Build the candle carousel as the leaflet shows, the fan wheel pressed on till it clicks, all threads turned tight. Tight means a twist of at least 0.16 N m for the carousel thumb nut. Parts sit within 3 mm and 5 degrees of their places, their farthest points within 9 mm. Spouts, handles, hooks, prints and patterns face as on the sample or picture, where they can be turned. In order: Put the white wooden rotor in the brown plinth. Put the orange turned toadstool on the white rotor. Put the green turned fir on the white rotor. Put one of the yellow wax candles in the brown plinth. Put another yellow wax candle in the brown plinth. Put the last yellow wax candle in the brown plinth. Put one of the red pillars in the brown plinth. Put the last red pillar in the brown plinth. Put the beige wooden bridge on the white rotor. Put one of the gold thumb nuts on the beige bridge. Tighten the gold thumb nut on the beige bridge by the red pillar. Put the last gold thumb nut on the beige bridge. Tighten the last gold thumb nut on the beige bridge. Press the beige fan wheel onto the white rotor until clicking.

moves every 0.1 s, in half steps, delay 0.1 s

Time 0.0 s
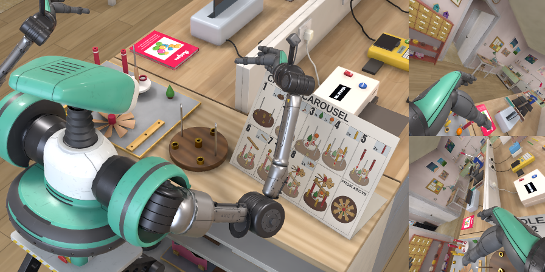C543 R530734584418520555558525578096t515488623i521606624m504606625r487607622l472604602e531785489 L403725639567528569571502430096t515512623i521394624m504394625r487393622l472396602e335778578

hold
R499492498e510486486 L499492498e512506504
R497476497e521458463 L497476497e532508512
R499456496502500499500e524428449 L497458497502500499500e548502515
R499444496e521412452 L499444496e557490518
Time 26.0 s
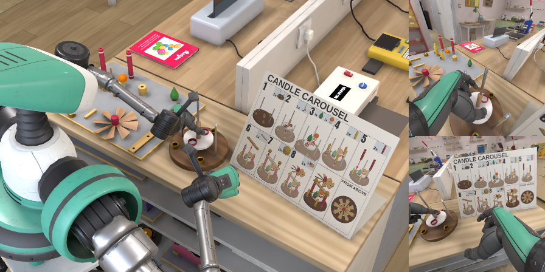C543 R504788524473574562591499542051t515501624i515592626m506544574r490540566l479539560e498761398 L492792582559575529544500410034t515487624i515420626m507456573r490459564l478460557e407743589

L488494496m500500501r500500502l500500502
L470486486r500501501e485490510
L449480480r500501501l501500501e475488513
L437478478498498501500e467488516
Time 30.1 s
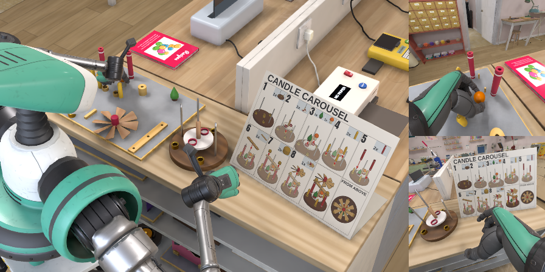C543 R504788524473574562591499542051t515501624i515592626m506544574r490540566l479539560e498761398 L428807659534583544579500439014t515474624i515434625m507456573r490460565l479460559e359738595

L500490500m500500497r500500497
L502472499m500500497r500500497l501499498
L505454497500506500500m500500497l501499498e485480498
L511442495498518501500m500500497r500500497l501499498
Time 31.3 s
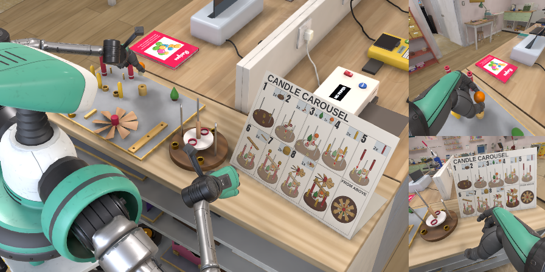C543 R504788524473574562591499542051t515501624i515592626m506544574r490540566l479539560e498761398 L446790652549584523543500410014t515474624i515434625m507456563r490459557l478459551e353733594

L550496483499538498500
L549498481501538497500
L549496481502538499500e512494504
L547498480500540500500
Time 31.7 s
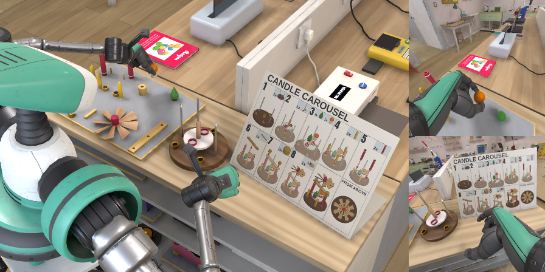C543 R504788524473574562591499542051t515501624i515592626m506544574r490540566l479539560e498761398 L457789647554583509517500401014t515474624i515434625m507455562r490458556l478458551e355733594

L546496478500540500500
L543500475500538500500
L542498473500538500500
L542498473499538498500
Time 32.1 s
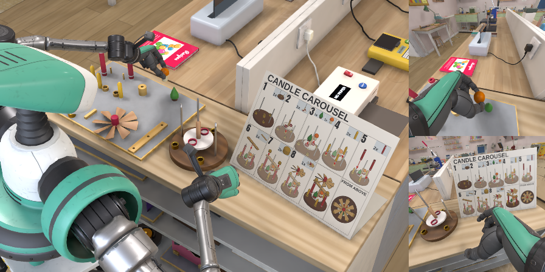C543 R504788524473574562591499542051t515501624i515592626m506544574r490540566l479539560e498761398 L467789642554584493487500401014t515474624i515434625m507455562r490458556l478458551e358732595

L541498472499540498500
L539498468500540500500
L536498468500538500500
L537498465500538500500
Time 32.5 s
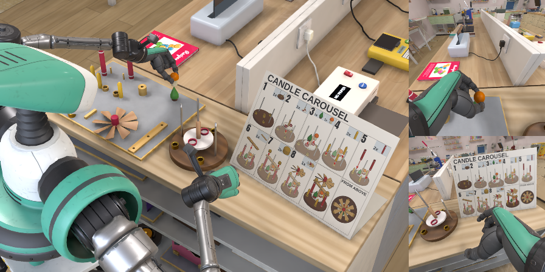C543 R504788524473574562591499542051t515501624i515592626m506544574r490540566l479539560e498761398 L474789636551584480463500407014t515474624i515434625m507455562r490458556l478458551e361732596

L533498465500538500500e524494504
L533496463500540500500
L531496459500540500500
L530500458500540500500
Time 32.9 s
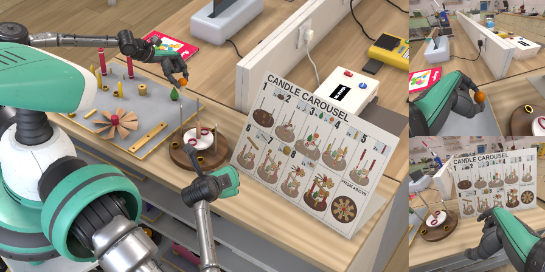C543 R504788524473574562591499542051t515501624i515592626m506544574r490540566l479539560e498761398 L482788627542584466437500422014t515474624i515434625m507455562r490458556l478458551e367732597

L529500456500540500500
L528498454502540499500
L526498451499540498500
L522496448499538498500
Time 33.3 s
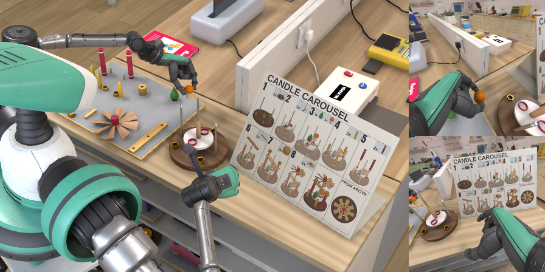C543 R504788524473574562591499542051t515501624i515592626m506544574r490540566l479539560e498761398 L487788618532584456418500442014t515474624i515434625m507455562r490458556l478458551e373735597

L524496447499538498500
L524496445502540499500e538508500
L525500442500540500500
L524498440500538500500
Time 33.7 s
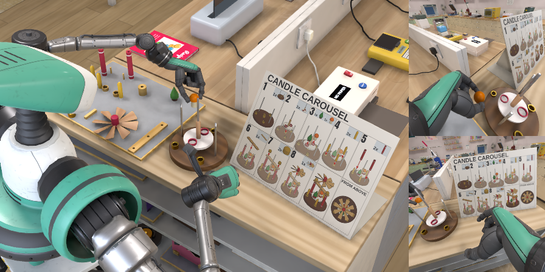C543 R504788524473574562591499542051t515501624i515592626m506544574r490540566l479539560e498761398 L491788608521584450407501463014t515474624i515434625m507455562r490458556l478458551e378737597

L526498436500538500500
L527500434500540500500
L526506436500536500500
L523516443500530500500
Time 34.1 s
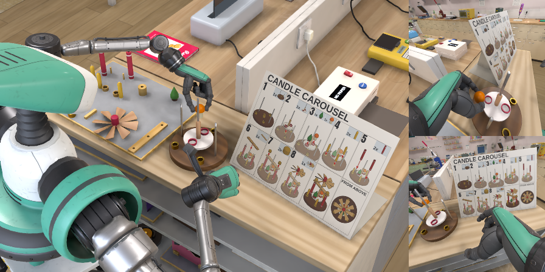C543 R504788524473574562591499542051t515501624i515592626m506544574r490540566l479539560e499761398 L496788593505584446400500492014t515474624i515434625m507455562r490458556l478458551e390740595

L515524460500522500500
L507522481500512500500
L502514496500504500500e510500496
hold
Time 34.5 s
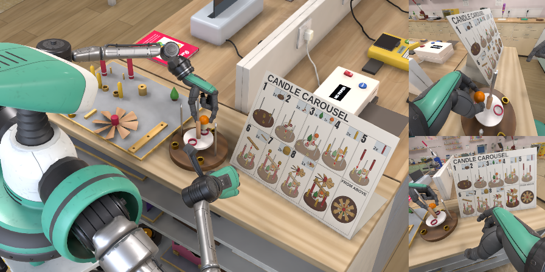C543 R504788524473574562591499542051t515501624i515592626m506544574r490540566l479539560e499761398 L498793588499584446400500503014t515474624i515434625m507455562r490458556l478458551e395743594

hold
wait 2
L499504503503500501500
L499508503
L501512502503500501500
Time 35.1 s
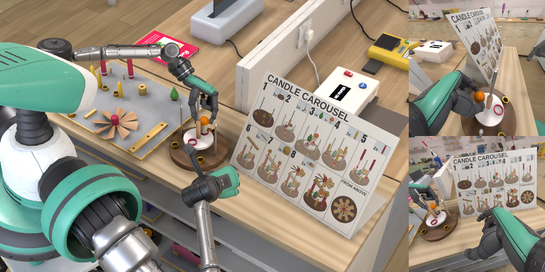C543 R504788524473574562591499542051t515501624i515592626m506544574r490540566l479539560e498761398 L498793588498584446400500503014t515474624i515434625m507455562r490458556l478458551e395742594

L500514500
L500516500
L499514498
L500508500
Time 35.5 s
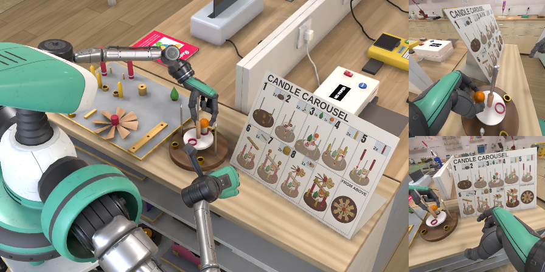C543 R504788524473574562591499542051t515501624i515592626m506544574r490540566l479539560e498761398 L498796589498585447400500503014t515474624i515434625m507455562r490458556l478458551e396744593

L500502500
hold
hold
hold
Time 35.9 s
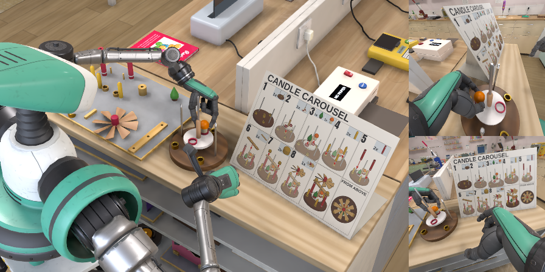C543 R504788524473574562591499542051t515501624i515592626m506544574r490540566l479539560e498761398 L498797588498585447400500503014t515474624i515434625m507455562r490458556l478458551e396744593

hold
hold
L499502498
hold
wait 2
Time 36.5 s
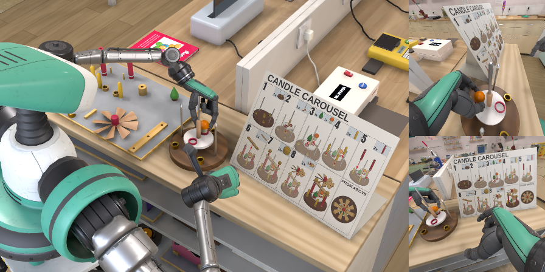C543 R504788524473574562591499542051t515501624i515592626m506544574r490540566l479539560e498761398 L498797588499585447400500502014t515474624i515434625m507455562r490458556l478458551e396744593

Lt500493499i501508498
Lt500501500i500501500
Li500499500
Lt500501500i500498500
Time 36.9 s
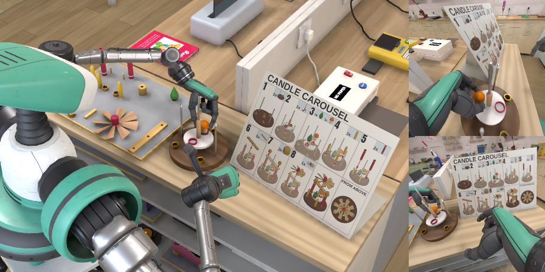C543 R504788524473574562591499542051t515501624i515592626m506544574r490540566l479539560e498761398 L498797588498585447400500503016t515476624i515433626m507455562r490458556l478458551e396744593

Lt500501500i500498500
Lt500503500i500497500
L500498500t500508500i500491500m500501504r500501504l500500502
Lt500510500i500489500m500501506l500501503
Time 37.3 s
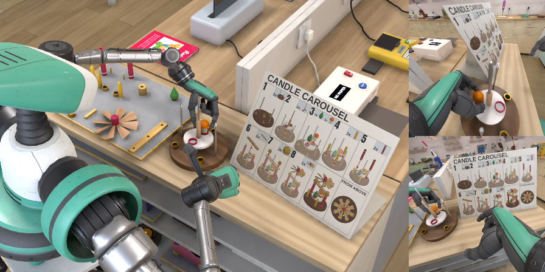C543 R504788524473574562591499542051t515501624i515592626m506544574r490540566l479539560e498761398 L498797588498585447400500503021t515478624i515429626m507455563r490458557l478458551e396744593

Lt500507500r501503505l501503504
Lm499500506r500501505l501502505
Li500499500m499500506r500500504l500500503
Lr500499503l500500503
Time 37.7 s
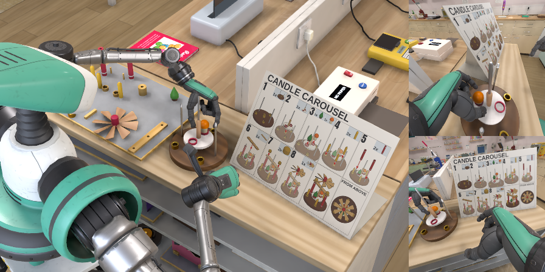C543 R504788524473574562591499542051t515501624i515592626m506544574r490540566l479539560e498761398 L498797588498585447400500503032t515485624i515421626m506456571r490460563l478461557e396744593

L499494510m500500503r500500502
L498488527500496500500r500500502
L491482553497488499500l501500501
L475482577496476500500
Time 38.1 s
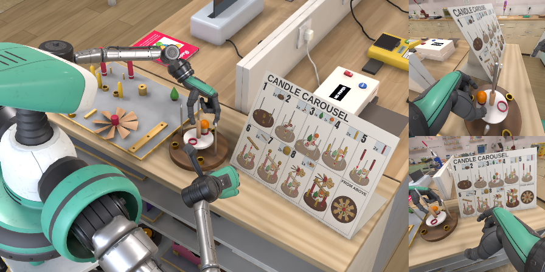C543 R504788524473574562591499542051t515501624i515592626m506544574r490540566l479539560e498761398 L498795593500584447400500499032t515486624i515421626m506456574r490460566l478461559e395743593

L461486588494468499500
L454492585494464499500l500500501e445490513
L453496579494462499500e441488511
L454498574494462499500e442490508
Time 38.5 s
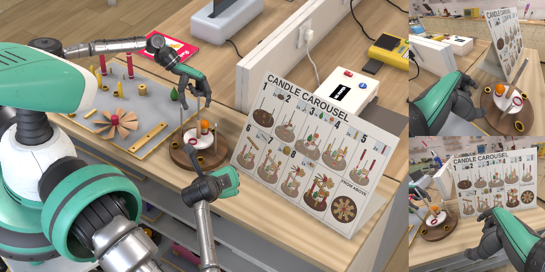C543 R504788524473574562591499542051t515501624i515592626m506544574r490540566l479539560e498761398 L491793608512583445402500479032t515486624i515421626m506456574r490460566l479461559e388743595

L455498571494462499500
L455500568493462497500
L454498569495462496500
L452500570495462496500
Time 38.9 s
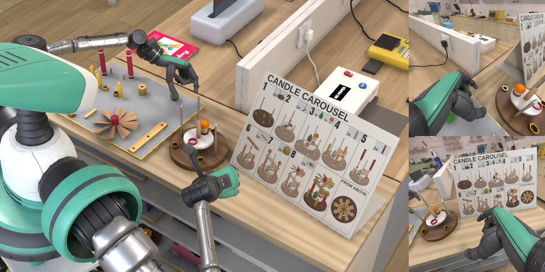C543 R504788524473574562591499542051t515501624i515592626m506544574r490540566l479539560e499761398 L481793625530579447413500451032t515486624i515421626m506456574r490460566l479461560e374741596

L450502574496464498500
L448504580495464496500
L456510570496470498500e477496498
L470516547499480498500e486498497
